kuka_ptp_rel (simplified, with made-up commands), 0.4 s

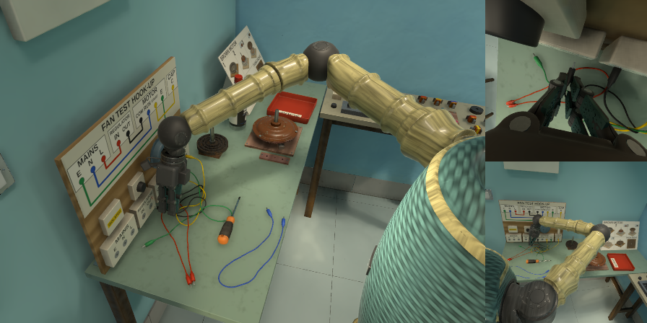R joints 95 36 76 101 -80 -64 51, 744 -25 67, -1 28 -96, 19 -94 -27, 9. Torso joints 528. Camera 234 491 835, 36 -67 -65, -87 -49 2

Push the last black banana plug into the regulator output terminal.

PTP_REL {A1 -0.01, A2 -0.84, A3 -0.03, A4 -1.69, A5 0.61, A6 -0.09, A7 -0.97}
GRIP(0.4)
